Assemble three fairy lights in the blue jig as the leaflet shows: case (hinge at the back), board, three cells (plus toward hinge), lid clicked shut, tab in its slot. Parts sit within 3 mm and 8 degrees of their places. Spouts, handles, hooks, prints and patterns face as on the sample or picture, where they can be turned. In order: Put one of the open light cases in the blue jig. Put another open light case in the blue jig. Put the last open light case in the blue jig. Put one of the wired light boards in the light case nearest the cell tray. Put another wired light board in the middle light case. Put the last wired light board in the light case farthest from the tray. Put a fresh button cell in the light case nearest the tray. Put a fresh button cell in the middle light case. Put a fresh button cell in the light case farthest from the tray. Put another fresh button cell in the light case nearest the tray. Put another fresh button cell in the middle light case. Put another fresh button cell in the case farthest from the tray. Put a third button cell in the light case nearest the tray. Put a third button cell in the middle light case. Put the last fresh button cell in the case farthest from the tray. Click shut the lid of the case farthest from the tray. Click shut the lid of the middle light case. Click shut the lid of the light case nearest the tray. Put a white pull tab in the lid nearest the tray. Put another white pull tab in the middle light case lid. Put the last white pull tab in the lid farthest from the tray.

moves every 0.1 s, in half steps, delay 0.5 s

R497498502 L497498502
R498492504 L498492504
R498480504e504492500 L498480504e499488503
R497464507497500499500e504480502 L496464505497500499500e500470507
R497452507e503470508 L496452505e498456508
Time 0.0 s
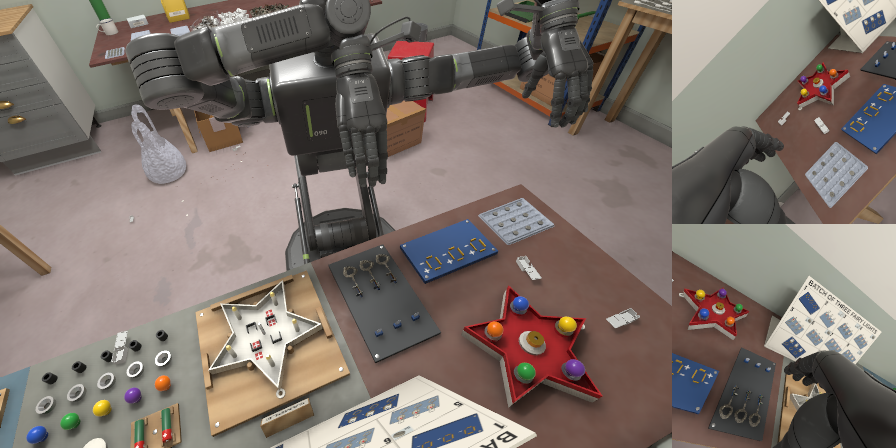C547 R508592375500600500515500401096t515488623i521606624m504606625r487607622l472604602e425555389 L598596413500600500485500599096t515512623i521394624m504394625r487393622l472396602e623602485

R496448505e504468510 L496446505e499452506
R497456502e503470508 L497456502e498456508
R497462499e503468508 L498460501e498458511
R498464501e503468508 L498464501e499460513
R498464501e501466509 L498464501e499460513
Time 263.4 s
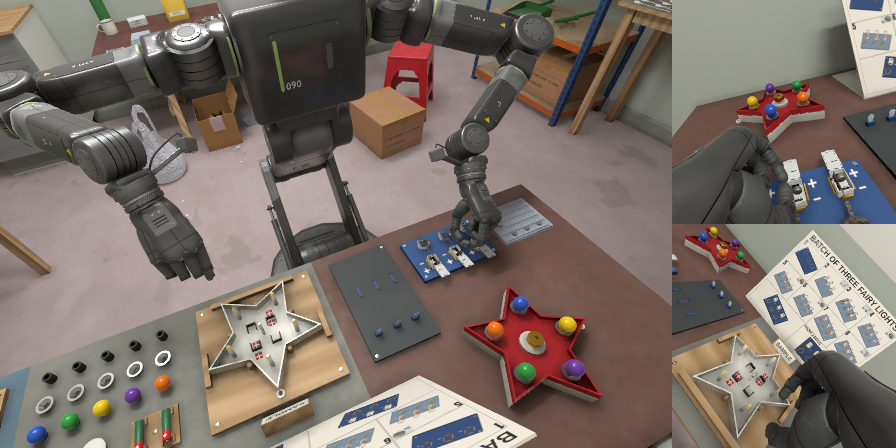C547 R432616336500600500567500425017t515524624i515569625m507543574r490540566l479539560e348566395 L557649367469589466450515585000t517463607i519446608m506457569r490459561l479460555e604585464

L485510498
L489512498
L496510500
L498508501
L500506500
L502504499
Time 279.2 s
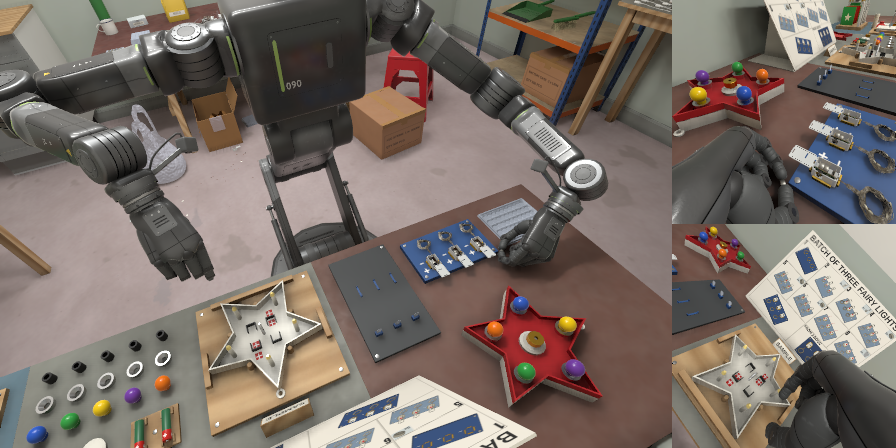C547 R432616336500600500567500425017t515524624i515569625m507543574r490540566l479539560e348565395 L579658366445582518531500595001t518465606i519443608m507456568r490459561l479460555e591608453

L513502483500506500500
L506502491500504500500
L503502498
hold
L501500502
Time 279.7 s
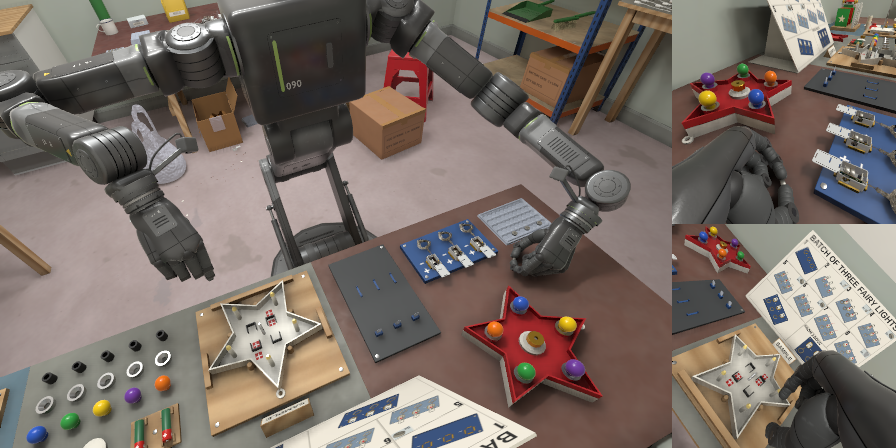C547 R432616336500600500567500425017t515524624i515569625m507543574r490540566l479539560e348565395 L584658360445581522537500593001t518465606i519443608m507456568r490459561l479460555e587605439

hold
hold
hold
Lt500499500i500501500
Lt500499500i500501500
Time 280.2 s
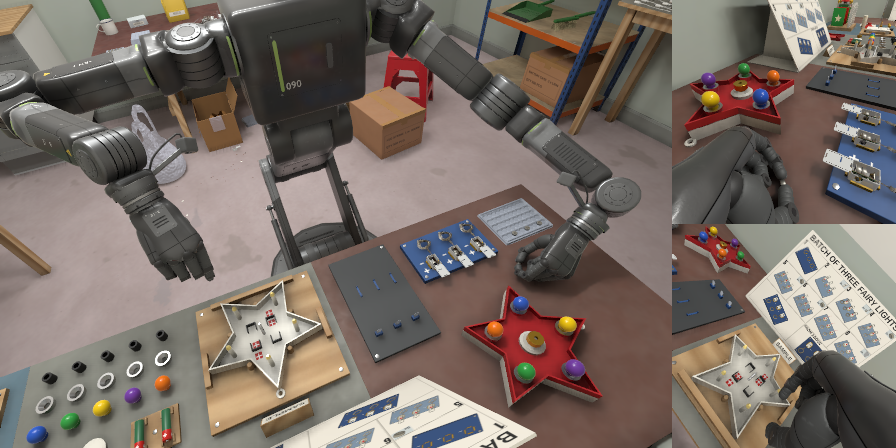C547 R432616336500600500567500425017t515524624i515569625m507543574r490540566l479539560e348565395 L585659358446581523539500592001t518465606i519443608m507456568r490459561l479460555e584602431

Lt500501500i500499500
Lt500502500i500498500
hold
Li500497500m500500501r500500501l500500501
Lm500500503r500500502l500500502
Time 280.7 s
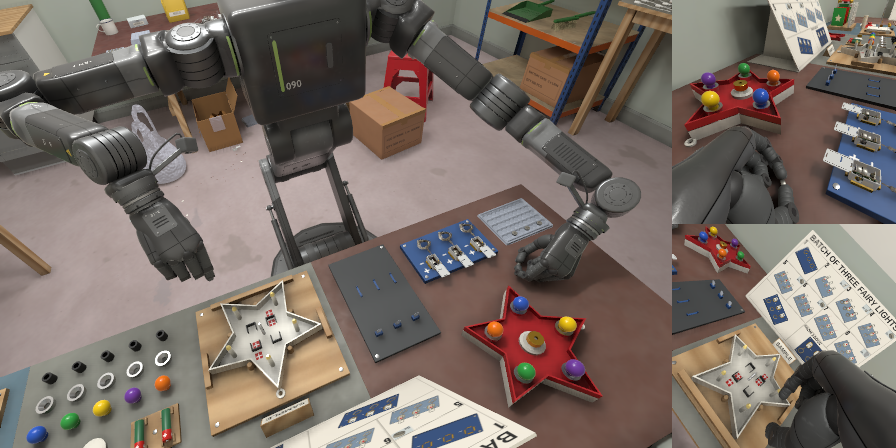C547 R432616336500600500567500425017t515524624i515569625m507543574r490540566l479539560e348565395 L585659358446581523539500592001t518465606i519443608m507456568r490459561l479460555e584602431

L500494500m500500505r500502503
L500492500500498500500i499500500r500501503l500500502
L501490502500496500500i499500500m500500503r500501503l500500502
L500490504499488498500
L502490506499480498500
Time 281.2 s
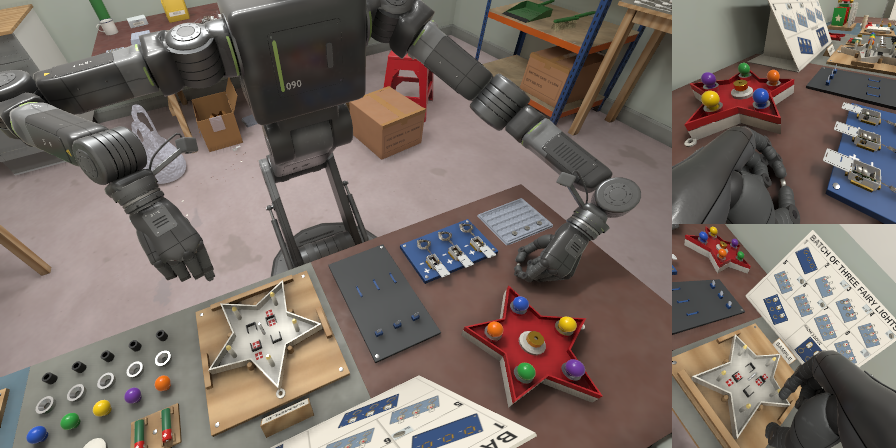C547 R432616336500600500567500425017t515524624i515569625m507543574r490540566l479539560e348565395 L585659358446581523539500592004t518467606i519440608m507456568r490459561l478460555e584602431

L503492508500472496500l501501501
L503494508500466496500m500500501
L503496508498462497500e527510577
L502496506498462497500
L502496506500462496500
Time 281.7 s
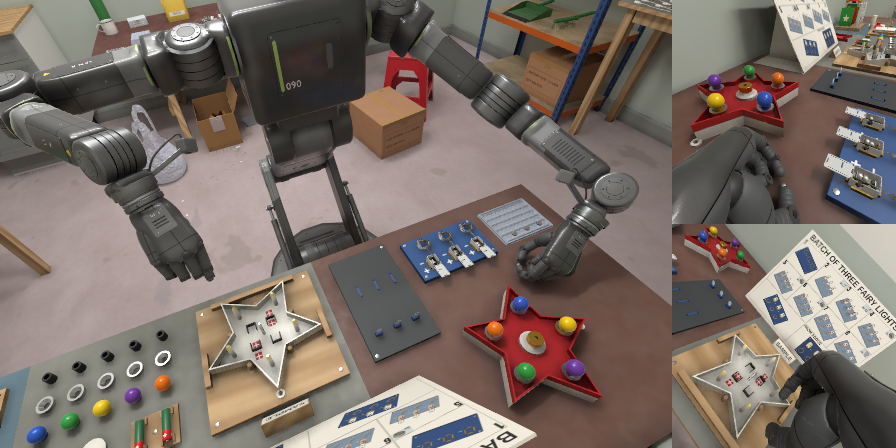C547 R432616336500600500567500425017t515524624i515569625m507543574r490540566l479539560e348565395 L585658358445581521535500594004t518467606i518439608m507456573r490460565l478460558e586603435

L502496506500460496500
L502496506500460496500
L500496507500462496500
L502496506502462496500
L500498504502460496500
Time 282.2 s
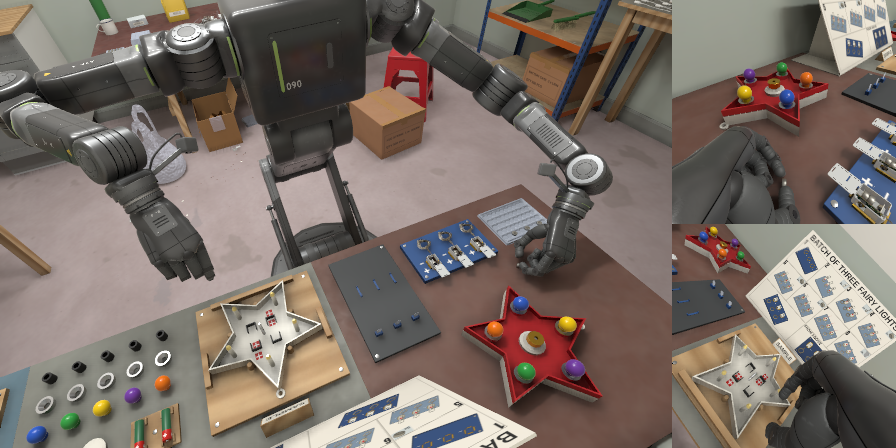C547 R432616336500600500567500425017t515524624i515569625m507543574r490540566l479539560e349566395 L586657359445584501502500600004t518467606i518439608m507457574r491460566l479461559e593607454

L500498504502460496500
L499498506502462496500
L500496504502460496500
L500496504502460496500
L501496502502460496500
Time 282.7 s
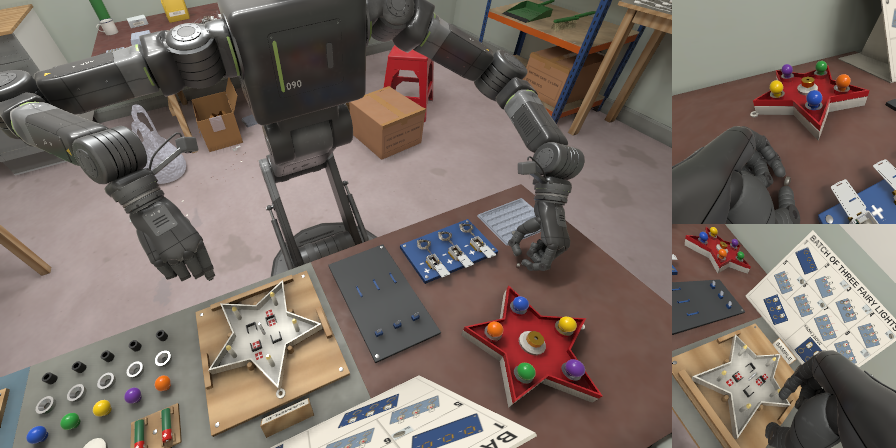C547 R432616336500600500567500425017t515524624i515569625m507543574r490540566l479539560e348566395 L586656360452586483467499594004t518467606i518439608m507457574r491460566l479461559e596604467

L501498502502460496500
L501498502502460496500
L502496503503462498500
L501496502503464498500
L499498503503468498500
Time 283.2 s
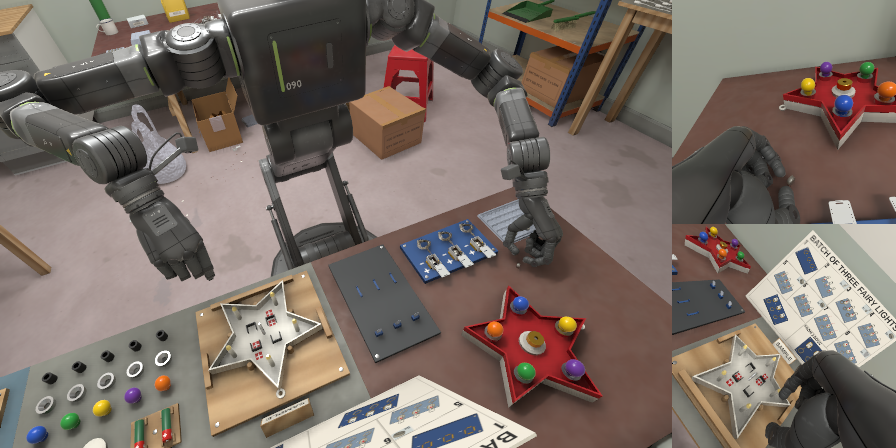C547 R432616336500600500567500425017t515524624i515569625m507543574r490540566l479539560e348566395 L586656360464588470436500576004t518467606i518439608m507457574r491460566l479461559e596606472

L499498503503474498500
L501498502503482498500
L500498500502490499500
hold
L500500500
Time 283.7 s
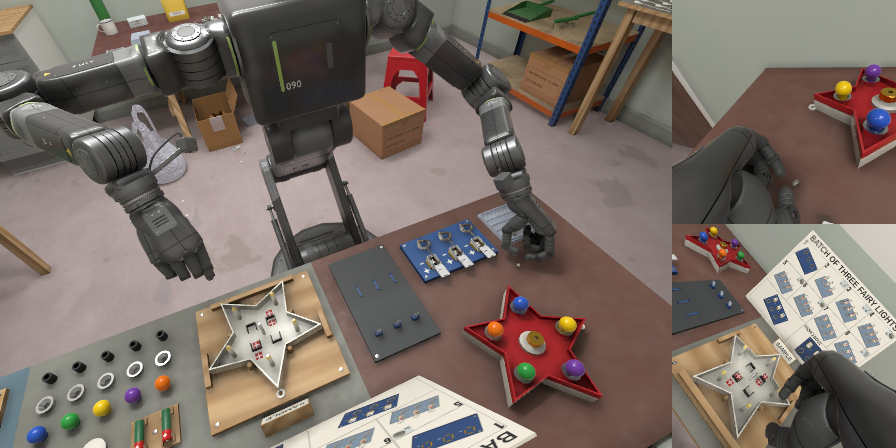C547 R432616336500600500567500425017t515524624i515569625m507543574r490540566l479539560e348566395 L587655361477590462415500552004t518467606i518439608m507457574r491460566l479461559e591614470

hold
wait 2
L500502496i500501500
L495504489t500498499i501503499m500500498r500499499l500500499
L493506485500502500500t499498500i500502500m499500500r500500501l500500501
L495506484t500499500r499500500l500500501
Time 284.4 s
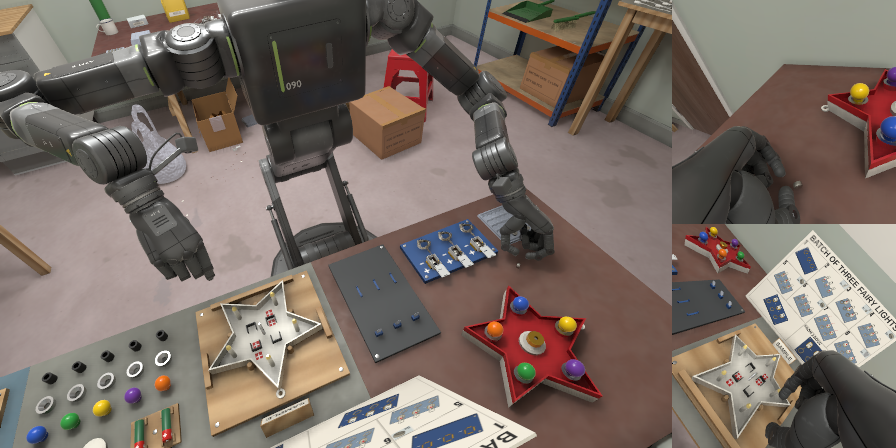C547 R432616336500600500567500425017t515524624i515569625m507543574r490540566l479539560e348566395 L587655361484591461408500539004t518467606i518439608m507457574r491460566l479461559e588617467

L498508489500502500500t500498499i500502499m500500498r499500498l500500499
L500508496t500501501i500501500m500500501r499500500l500501500
L500506500t500499500i500503499m500500499r500500499l500500499
L500504500t500500501i500499501m500500502r500500502l500500501
hold
Lr500500501
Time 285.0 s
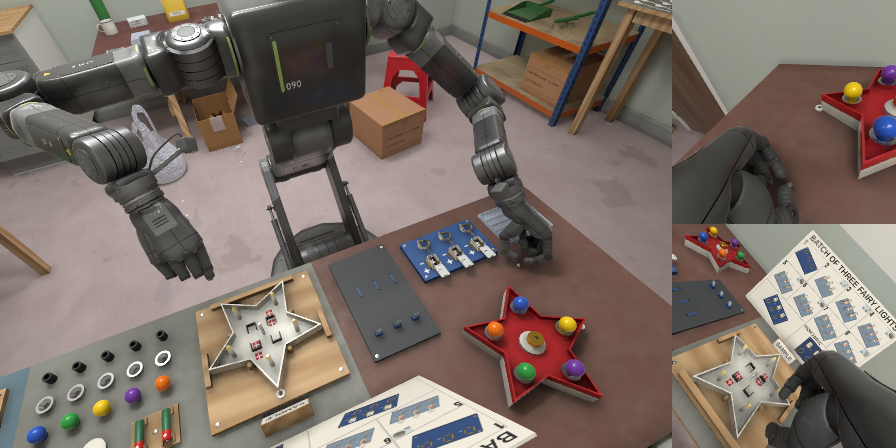C547 R432616336500600500567500425017t515524624i515569625m507543574r490540566l479539560e348566395 L586657358483591461408500540002t517465606i518441608m506457574r490460566l479461559e587618465

hold
hold
Lt500495500i501505500
hold
Li500505500
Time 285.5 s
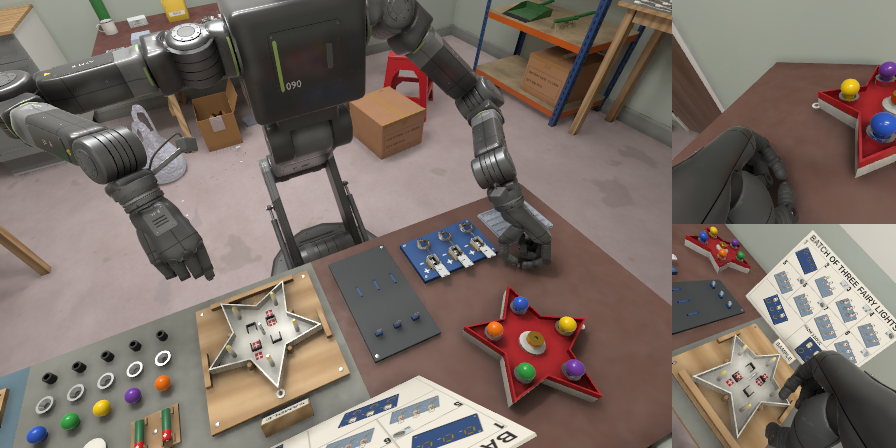C547 R432616336500600500567500425017t515524624i515569625m507543574r490540566l479539560e348566395 L586658357483591462409500541001t518465606i519442608m506457574r490460566l478461559e586619464

Lt500497500i500504499
Lt500500499i500502498m500500499r500500499
L501498502t500499498i500503498m500500497r500500497l501500498
L501492502
L501482502t500497498m500500497r500500497l501500497
L498472501500502500500m500500497r500499498e511486498
L493464500500504500500e512484497
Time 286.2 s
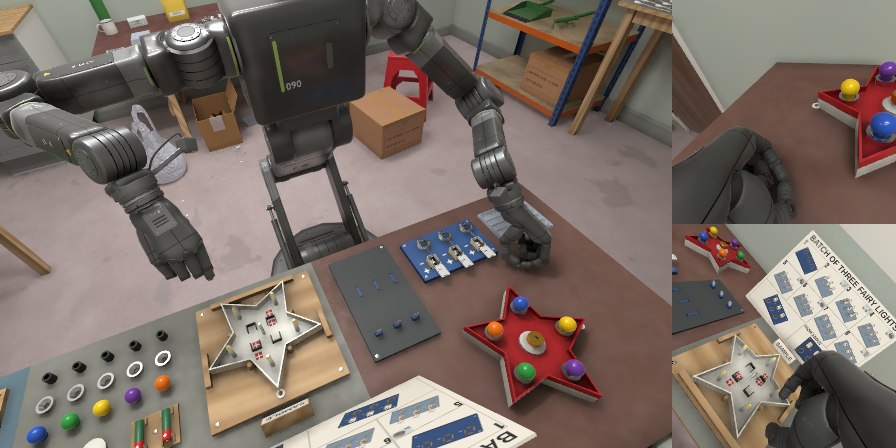C547 R432616336500600500567500425017t515524624i515569625m507543574r490540566l479539560e348566395 L586658357483591461409500541000t518461607i519445609m506457574r490460566l478461560e586619464

L478466502499510498500m500500498r500499498l500499498e510490501
L455476504498518497500e506496506
L438484506497528495500
L425490509494534494500
L421496510494536494500
